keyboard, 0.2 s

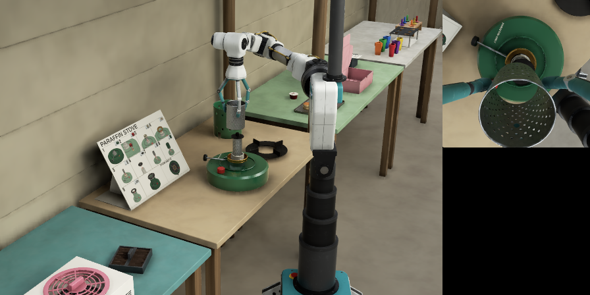R 52 970 2516, -1 100 -1, 94 1 -33, 72, tips 0 -41 199, 38 22 199, -37 22 199. Base. Camera 1288, 0 41 91, 100 1 0

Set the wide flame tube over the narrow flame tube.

> d3 f12 w5 x15
